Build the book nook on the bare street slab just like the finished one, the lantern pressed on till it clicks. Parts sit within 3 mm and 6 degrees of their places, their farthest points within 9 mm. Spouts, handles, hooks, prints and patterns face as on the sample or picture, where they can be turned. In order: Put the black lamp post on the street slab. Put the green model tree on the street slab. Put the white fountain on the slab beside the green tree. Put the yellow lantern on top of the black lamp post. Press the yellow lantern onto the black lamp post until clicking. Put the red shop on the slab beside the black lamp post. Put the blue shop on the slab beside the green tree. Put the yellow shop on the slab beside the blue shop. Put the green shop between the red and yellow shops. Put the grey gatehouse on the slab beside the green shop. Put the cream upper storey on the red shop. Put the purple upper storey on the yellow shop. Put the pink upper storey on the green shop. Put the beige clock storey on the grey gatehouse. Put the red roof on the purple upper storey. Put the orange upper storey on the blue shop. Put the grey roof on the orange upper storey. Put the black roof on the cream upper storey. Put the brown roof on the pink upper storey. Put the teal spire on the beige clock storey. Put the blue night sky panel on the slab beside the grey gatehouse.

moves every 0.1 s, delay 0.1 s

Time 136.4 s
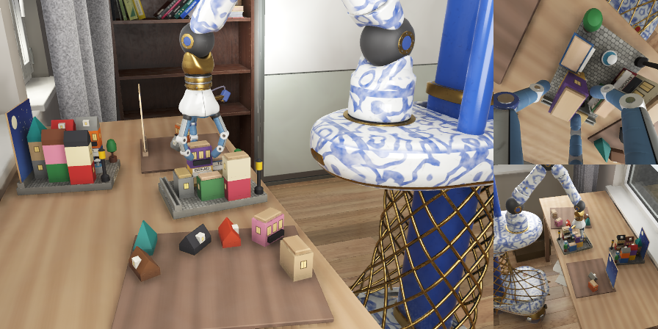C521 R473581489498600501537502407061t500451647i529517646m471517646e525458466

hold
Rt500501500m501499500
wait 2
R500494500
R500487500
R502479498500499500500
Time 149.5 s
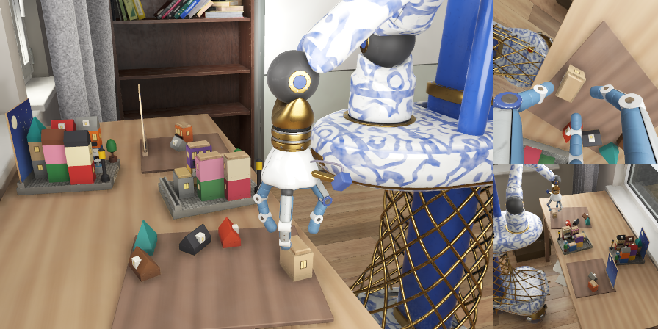C521 R517587405500600501406500467057t500455646i528516646m472517646e578473422

R500501500
hold
hold
R500504500
R500508500500500499500
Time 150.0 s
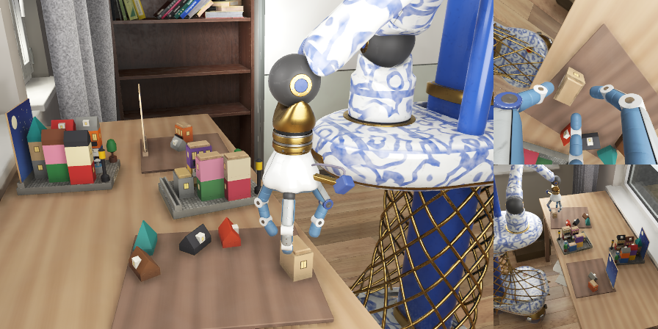C521 R517588405500600500406500466057t500455646i528516646m472517646e578473422

R500511500
R500513500
R500512500
R500508500
hold
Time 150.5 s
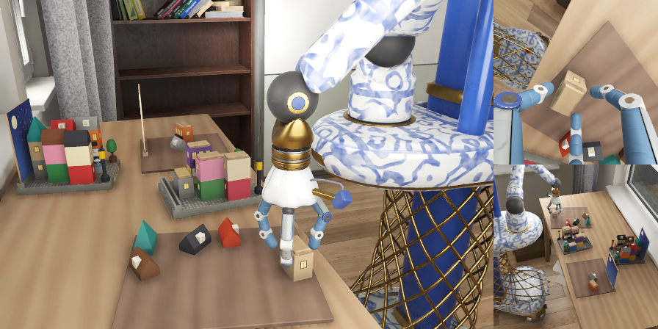C521 R517594404501600500406501466057t500455646i528516646m472517646e575476419

hold
hold
Rt500511500i489493500m510494501
hold
R500500500m510494500
Rt500504500
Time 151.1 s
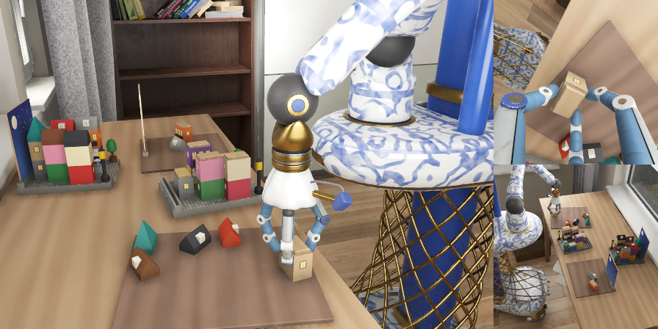C521 R517594404501600500406501466041t500463647i521512647m478513647e575477419

Rt500506500i495496500m506495499
Rt500508499i494495499m507494498
Rt500510498i493493498m507492497
Rt500511497i493493497m506491496
Rt500513496i495492496
Rt500514495i496492495m503491495
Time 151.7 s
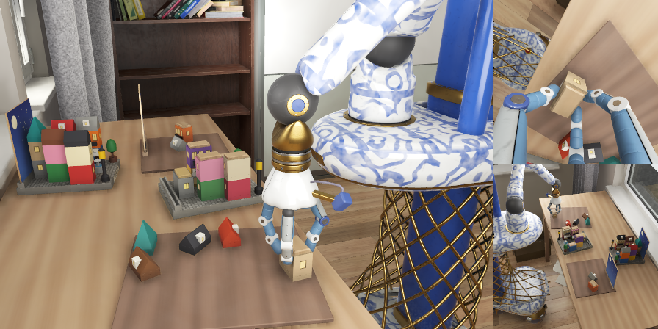C521 R517594404501600500406501466032t500464647i515510648m485510647e575477419

hold
hold
R499494501
R498486503
R493471509e504484510
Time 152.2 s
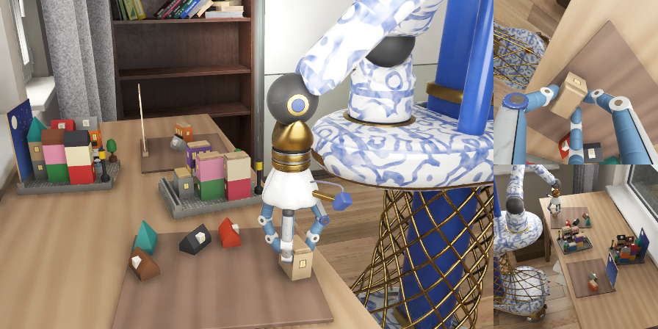C521 R517594405501600500406501466031t500464647i515510646m485510645e575476420

R485459518e502477515
R475453531500499500500e493473521
R467453541e485473523
R462455546e481476523
R460460548e477481521
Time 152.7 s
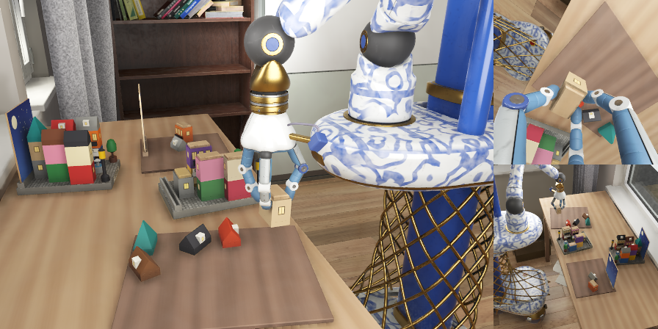C521 R507573417501600499406500465031t500464647i515510646m485510645e573464429

R460474549e472489516
R460488549e467497510
R461496548e464502508
R461499548e462505509
R462500548501499501500e461507510
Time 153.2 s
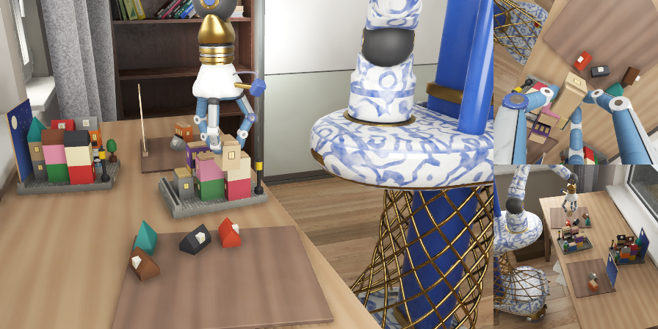C521 R486561444501600499406501465031t500464647i515510646m485510645e556459437

R462500548e461508512
R463500546e461510515
R464502544e462512516
R472510535e467514512
R481519524500500501500e474515507
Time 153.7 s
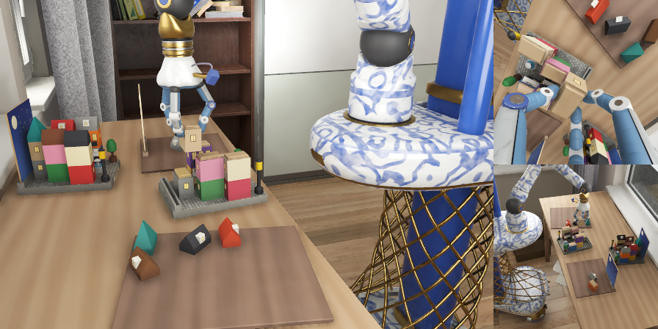C521 R465561470501600500407501464031t500464647i515510646m485510645e535464445

R491527512e481515502
R497529504
R500522500
R501513500
R500505500
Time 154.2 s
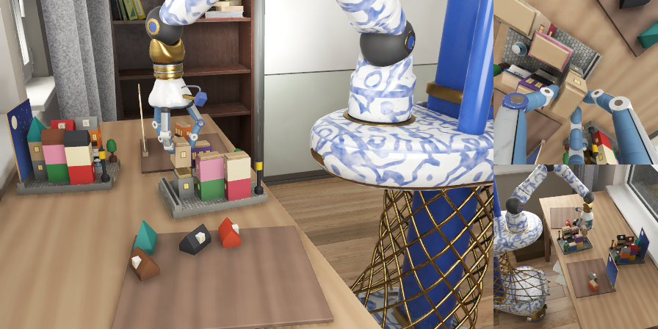C521 R460573477501600500407500464031t500464647i515510646m485510645e524471447

hold
hold
hold
R501502500501499498500
R501504499502499496500
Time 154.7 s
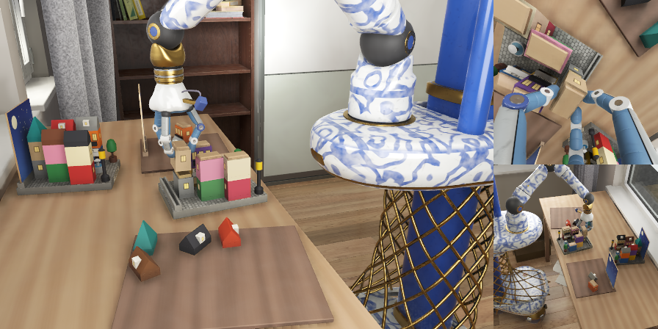C521 R460576477500600500407500464031t500464647i515510646m485510645e524471447

R500505499502499496500
R500505499
R500505500
R500505500
R500505500
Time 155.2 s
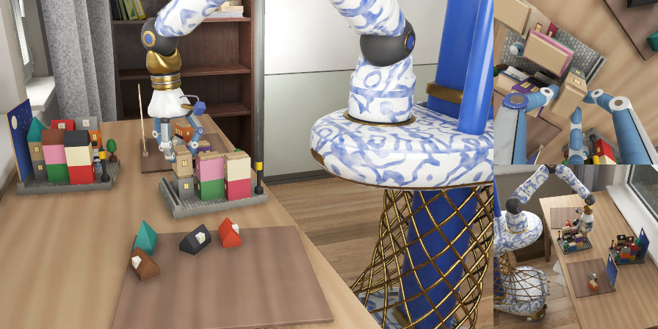C521 R461579476505600502407505463031t500464647i515510646m485510645e522475446

R501504500
R500505500
R500506500
R500505500
hold
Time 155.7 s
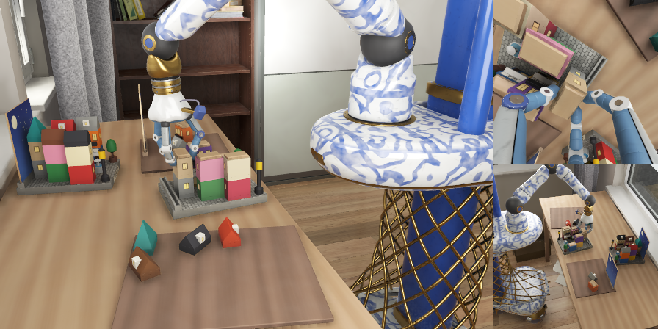C521 R461580476505600502407505463031t500464647i514510645m485510645e521476445

Rt500502500i503500502m498500502
Rt500504500i505499503m497500503
Rt500492500i512505501m489505501
Rt500485499i509504498m491504498
Rt500479498i509505498m491504498
Rt500494499i507505498m492505498
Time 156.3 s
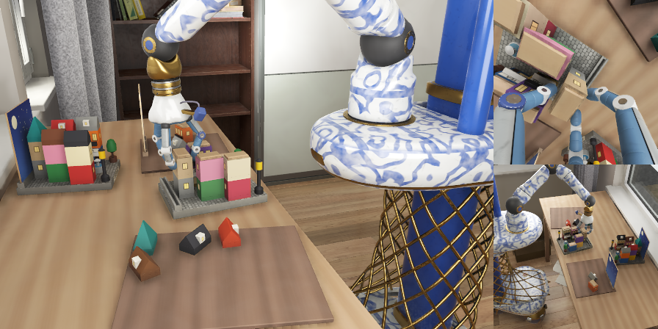C521 R461581476505600502407505463048t500457647i523513646m477513646e521476445

Rt500504500i504502500m496502500
Rt500508501i501500501m499501501
Rt500505501
hold
Rt500501500m501499501
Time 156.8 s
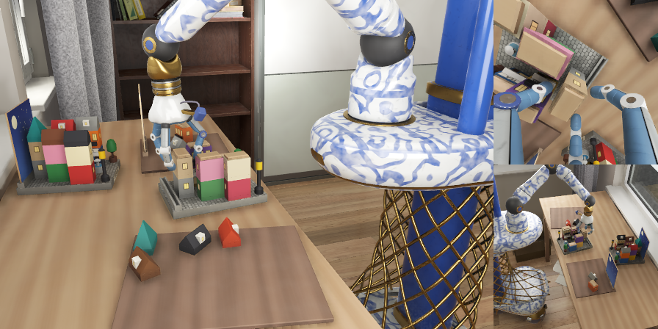C521 R461581476505600502407505463058t500454647i528517646m471517646e521476445

hold
hold
R500495501
R500489500
R501479498e509491499
R503472495e513488498
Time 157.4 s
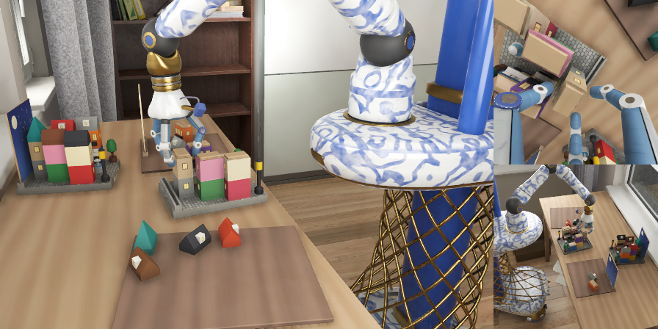C521 R461578476505600502407505463056t500455647i528516646m472516647e522475446

R509478486500502500500e518487494
R515488476499503501500e521489489
R522498466499504501500
R526505458500505501500
R528515453500505501500
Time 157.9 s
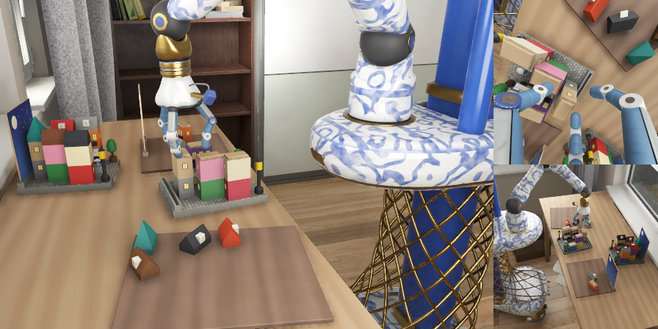C521 R468571464503600501405503468056t500455647i528516646m472516647e532468441

R529524452499505501500e525507477
R530530453499505501500e523513476
R529533454499505501500e521515477
R524532461499505501500
R520529469499504501500
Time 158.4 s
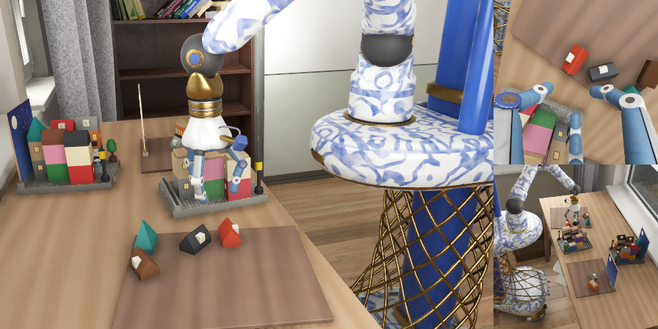C521 R483585438501600500403501477056t500455647i528516646m472516647e546472429

R513519480
R506510490500501500500
R502504497
hold
R500499500
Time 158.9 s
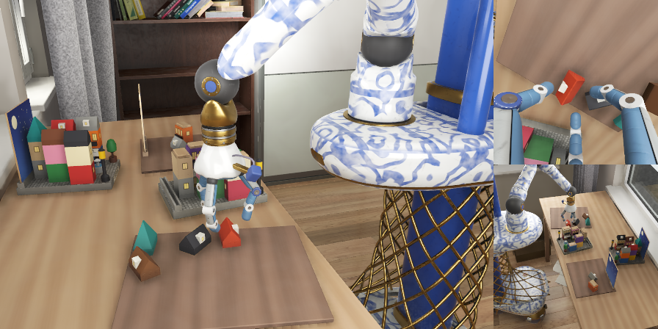C521 R488593430500600500402500480056t500455647i528516646m472516647e550477424

hold
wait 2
R499505500
R499511500499500500500
R499515500
R500517501
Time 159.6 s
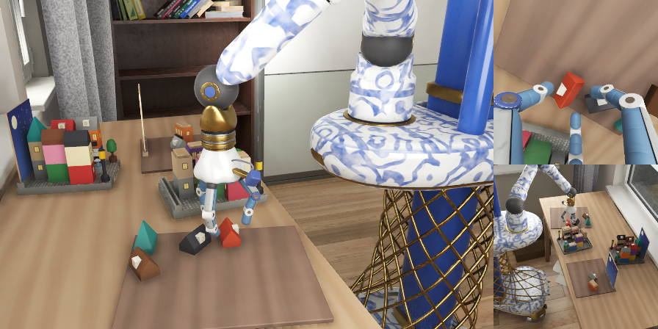C521 R488596430500600499402500480056t500455647i528516646m472516647e548478424

R500514500
R500510500e498508496
hold
hold
R500500500
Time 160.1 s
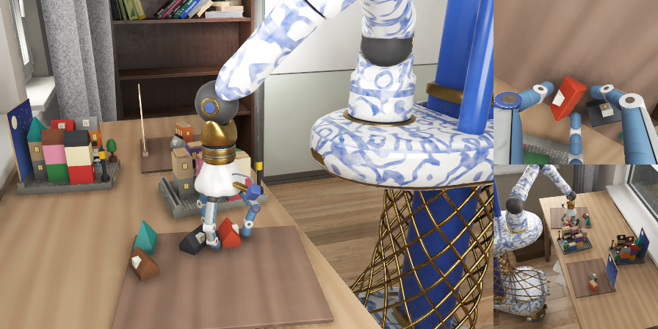C521 R488601430500600499402500480056t500455647i528516646m472516647e546482422

hold
Rt500511500i491495501m509495500
Ri490494501m511494500
Rt500509500i490494500
hold
Rt500505500i494496499m506496499
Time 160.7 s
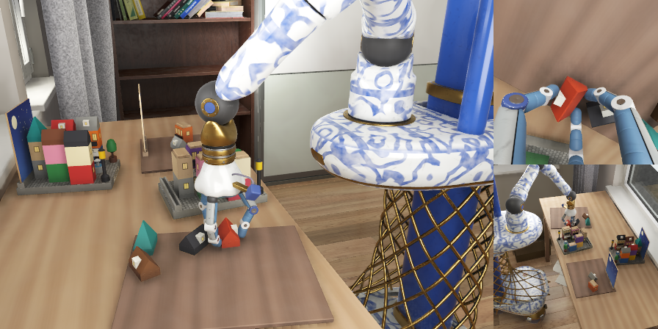C521 R488602430500600499402500480037t500464647i519511647m481512647e546482422

Rt500507499i493495498m507494498
Rt500509498i493493497m507493497
Rt500511497i494493497m506492497
Rt500513496i496492497m504492497
Rt500515495i498492497m502492497
hold
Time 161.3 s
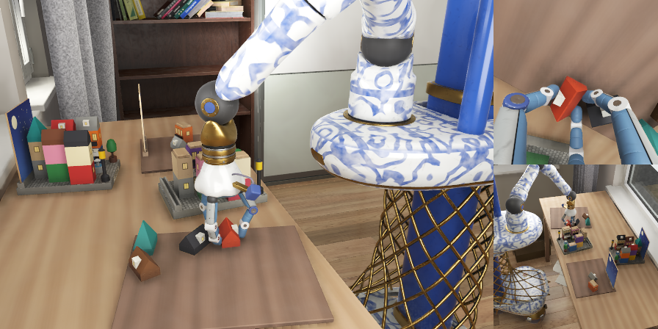C521 R488602430500600499402500480031t500464647i515510647m485510647e546482422

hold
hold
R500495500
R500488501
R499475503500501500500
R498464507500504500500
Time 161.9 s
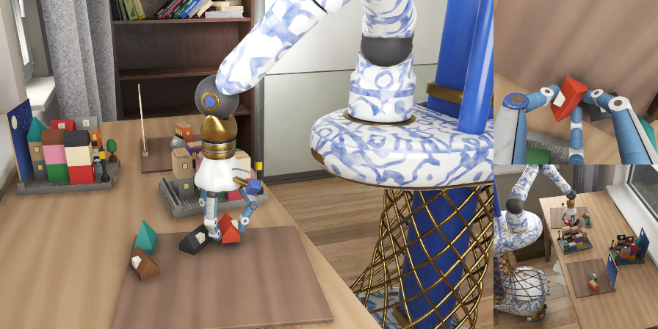C521 R488599430500600499402500480031t500465647i515510646m485510647e547481423

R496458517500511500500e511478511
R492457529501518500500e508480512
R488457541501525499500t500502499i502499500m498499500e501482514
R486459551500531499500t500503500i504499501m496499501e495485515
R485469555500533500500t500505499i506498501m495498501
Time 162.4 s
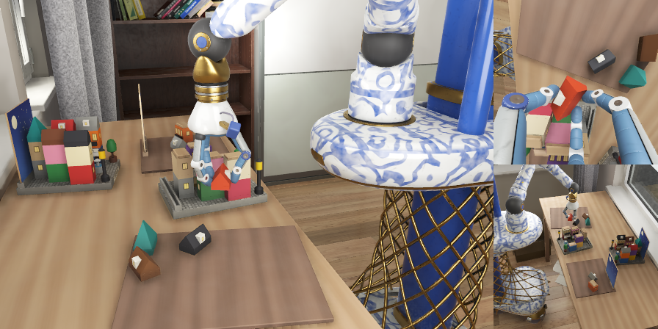C521 R484575445500600499401500512033t500464647i515511646m485511646e551469430

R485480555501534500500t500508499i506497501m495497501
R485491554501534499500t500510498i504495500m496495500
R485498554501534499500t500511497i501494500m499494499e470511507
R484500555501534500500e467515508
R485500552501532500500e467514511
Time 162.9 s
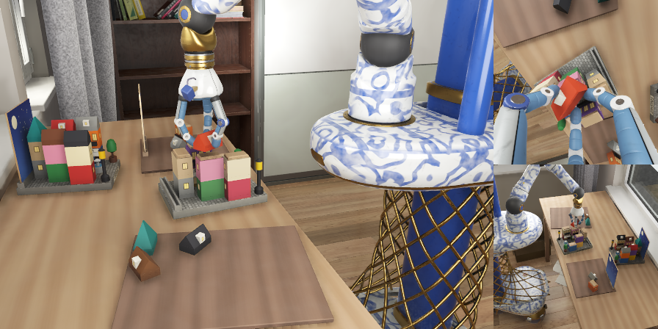C521 R476568475500600499428501569036t500465647i519511648m481511647e540468436

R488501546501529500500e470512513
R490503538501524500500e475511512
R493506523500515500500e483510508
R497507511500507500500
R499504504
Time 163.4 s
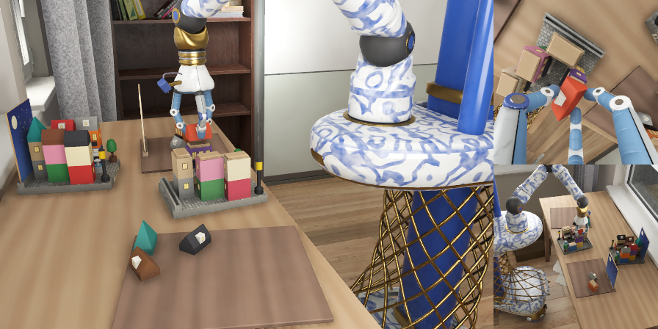C521 R471570495501600499463501593036t500465647i519511648m481511647e525475443

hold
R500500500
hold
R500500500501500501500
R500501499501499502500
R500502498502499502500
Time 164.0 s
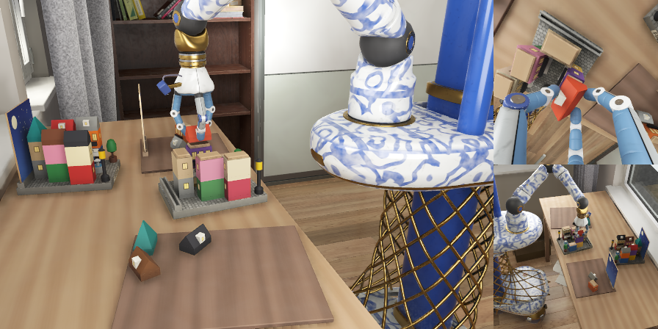C521 R471571495500600500464500593036t500465647i519511648m481511647e524475443

R500504499502499502500
R500505500
R501504500
R500504500
R500505499
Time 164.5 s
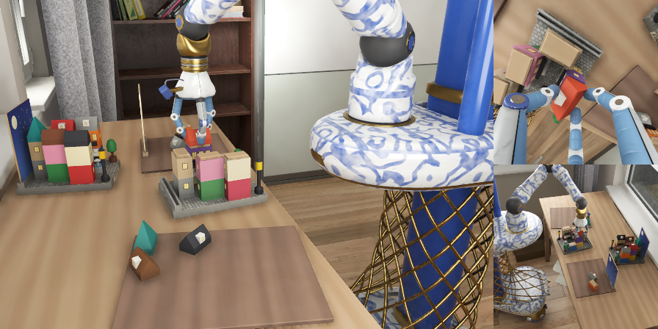C521 R471573495497600502463497593036t500465647i519511648m481511647e525476441

R500505500
R500505500499500500500t500502499i495498497m504498499
R500506500t500503499i493497496m505497498
Rt500504499i492495495m506495498
Rt500507499i494494496m506494498
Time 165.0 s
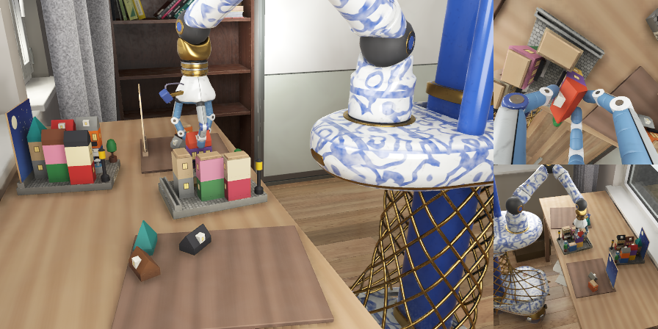C521 R470575495497600501463498593033t500464647i515511646m484511647e524476442

Rt500509498i497493497m504493498
Rt500511498i500492500m502492498
Rt500490500i509505500m491505500
Rt500481499i508506498m492505498
Rt500477498i508506498m492505498
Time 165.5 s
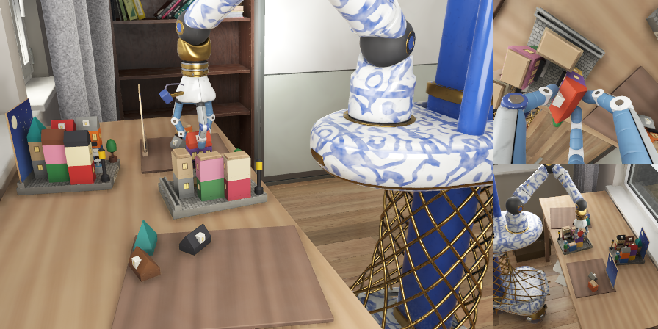C521 R471575495497600501463498593038t500460647i517511645m482511646e524477442

Rt500492499i511507499m490506499
Rt500505500i507503502m493503501
Rt500510501i504500503m496501502
Rt500508501
hold
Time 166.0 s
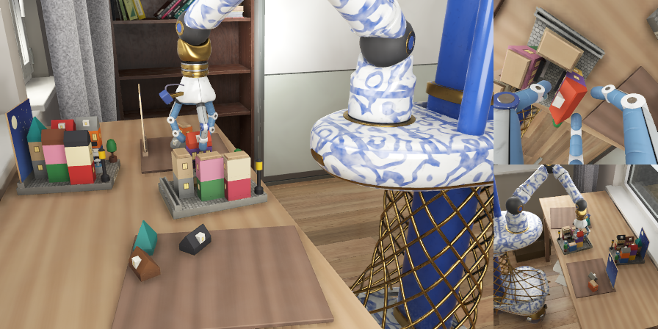C521 R471575495497600501463498593059t500452647i528517646m472517646e524477442

Rt500502500
hold
hold
R500496500
R500491500
R501483499
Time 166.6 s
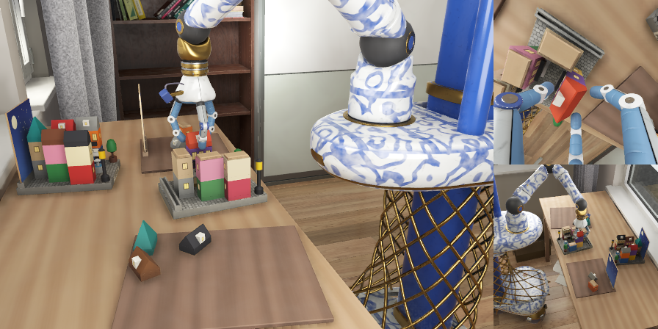C521 R471574495497600501463498593057t500455647i528516646m472516647e524476442

R502477497499501499500e508492498
R502481494499501498500
R502490493499501497500
R501496496
hold
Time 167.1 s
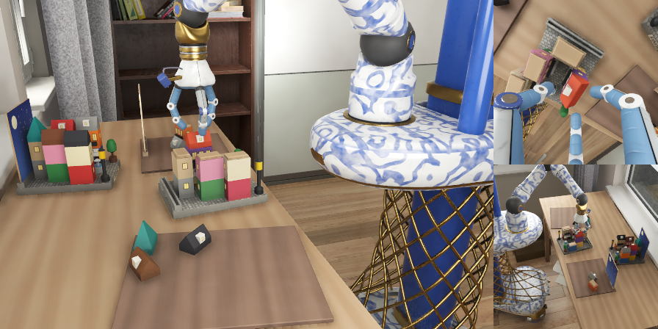C521 R472566492500600500464500593057t500455647i528516646m472516647e528473441

hold
hold
Rt500520500i492495502m508495502
Rt500512504
Rt500512504i492495502m508495502
Rt500515501i490494500m510494500
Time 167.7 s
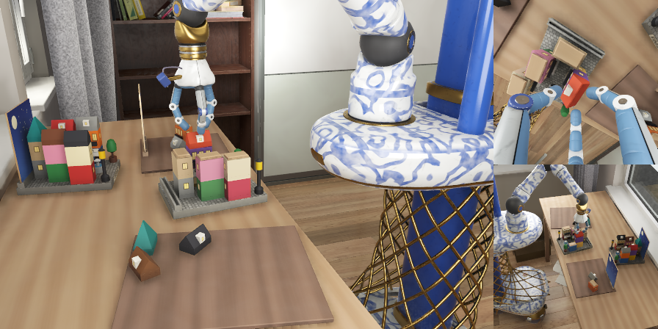C521 R472566492500600500464501593039t500468649i522513648m478513649e528473441

Rt500520498i489494499m511493499
Rt500519496i488493498m512493498
Rm508495498
hold
hold
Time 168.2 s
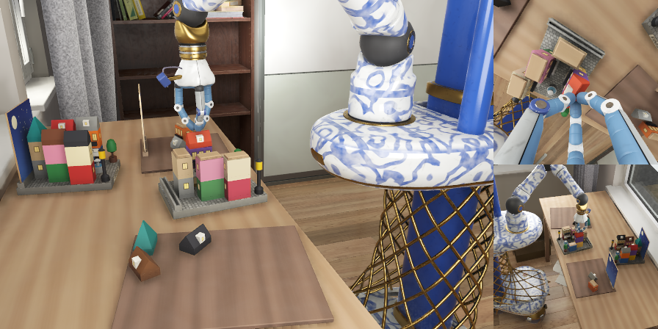C521 R472566492500600500464501593003t500491647i509505647m491505648e528473441

hold
R501501499500499500500t500501499i498499499m502499499
R501503499t500509496i488493493m512493493
R501504500t500519488i476486481m524486481
R500504500t500522486i473484477m527484477
R500505500t500515490i480489485m520489485
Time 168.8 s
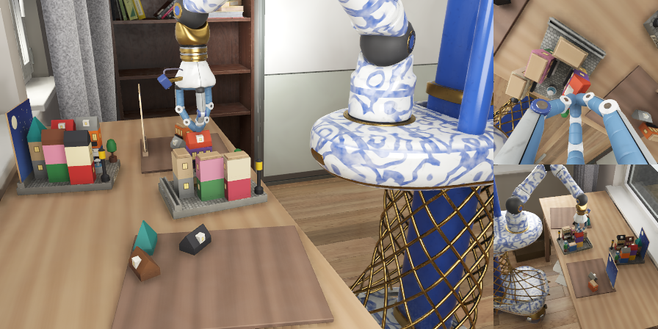C521 R472567492500600500463500593000t500494646i505503646m494503646e527473441

R500506500t500508495i489494493m512494493
R500507501500500500500t500501499i497498499m503499499
R500508501i498499499m502499499
R500508500500500500500t500502499i498499499
Ri499499499
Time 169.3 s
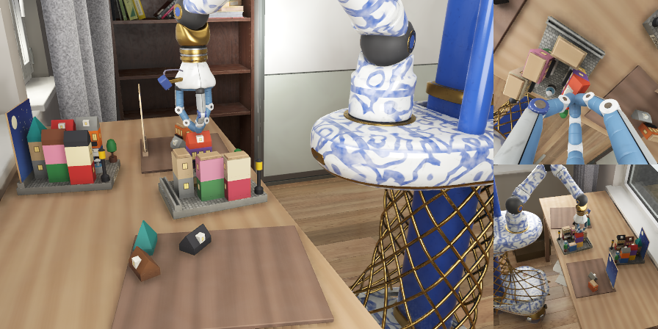C521 R472567492499600500463500593000t500491646i505502645m494502645e527473441

R500508500m501500500
hold
R500506499i499499500
R500504499
R500502499
R501500500t500502499i499499500m500499500
R501498500i499499499
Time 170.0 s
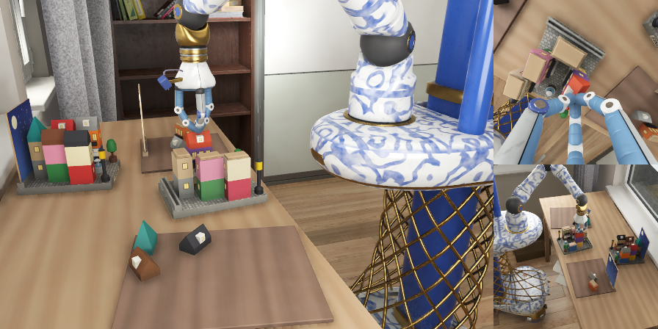C521 R472567492500600500463500593000t500491646i507503645m494503645e527473441

R500497500
R500497500
Rt500502500i501500501m499500501
hold
Rt500503500m500499501
Rt500493500i510505500m491505500
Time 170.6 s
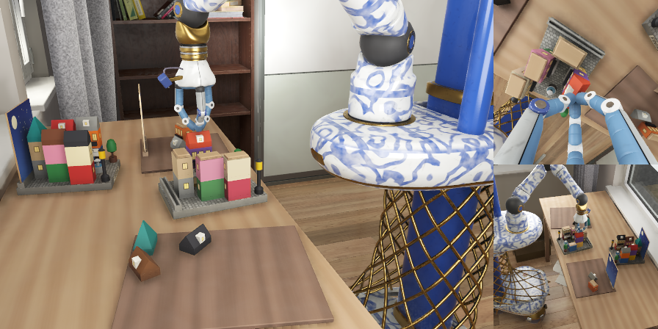C521 R472566492500600500463500593001t500492647i508504646m492504646e528473441

Rt500488498i510506499m490506499
Rt500487498i510506499m490506499
Rt500483500i512507500m489507500
Rt500479502i512507501m488508501
Rt500478501
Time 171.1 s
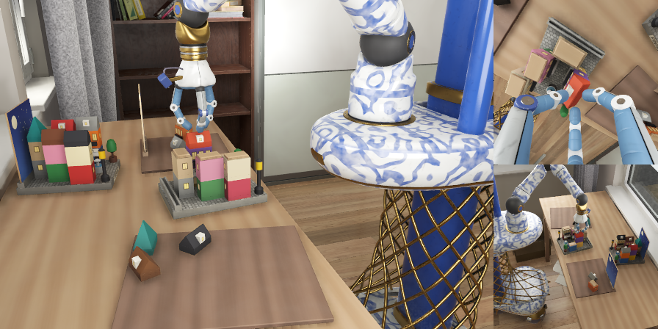C521 R472566492500600500463500593029t500477645i520510645m481510646e528473441

hold
hold
Ri500501500m500501500
Rm501500500
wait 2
R499496504500501500500
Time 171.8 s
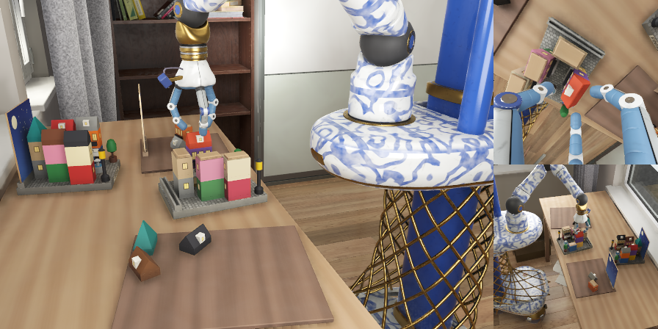C521 R472566492500600500463500593057t500455646i528516646m472516647e528473441

R498493509500503500500
R496494521500508500500
R493498533500514500500e480508514
R490500545500519500500e472512521
R488500552500522500500e469513528
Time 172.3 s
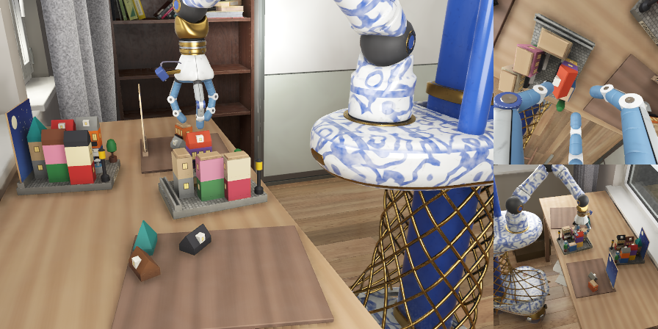C521 R470564501500600500475500597056t500455646i528516646m473516647e523474445

R488500557500523500500e468514534
R488500557500523500500e470515537
R488500556501523500500e473515538
R489500556501523501500e475517540
R489502556501523501500
